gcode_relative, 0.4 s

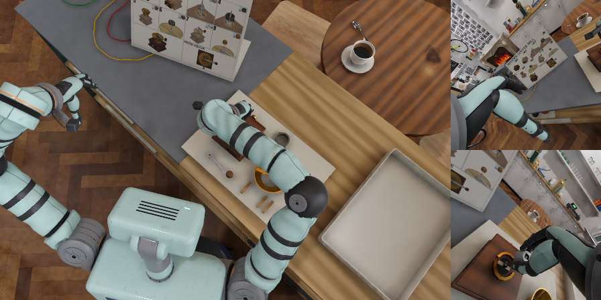R 577 -106 159, 0 -1 -100, 80 -60 1, 24, tips 13 19 104, 18 55 105, 3 57 106. L 445 247 371, 0 0 -100, -100 0 0, 81, tips 13 10 103, 18 -89 104, 3 -90 105. Base. Camera 184 -149 1073, 30 6 -95, 22 -98 0

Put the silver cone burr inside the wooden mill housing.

T1 G91 G1 X0.9 Y-1.3 Z-2.9 A0.0 B0.0 C0.0 S9.5
